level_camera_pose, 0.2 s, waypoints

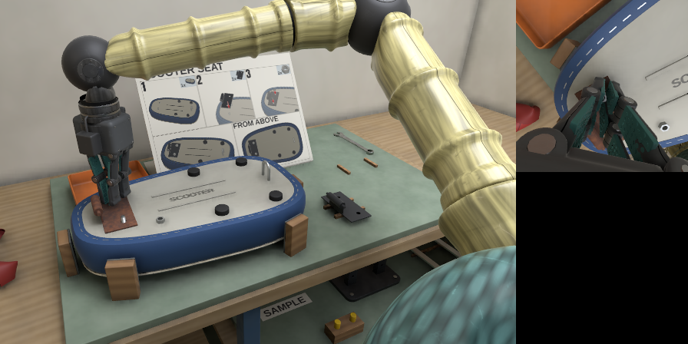R -262 386 644, -1 100 0, 94 0 -34, 6. Camera 521, 0 47 88, 100 0 0
R434596411499600500594500466006

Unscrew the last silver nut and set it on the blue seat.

R434596411499600500599501510000
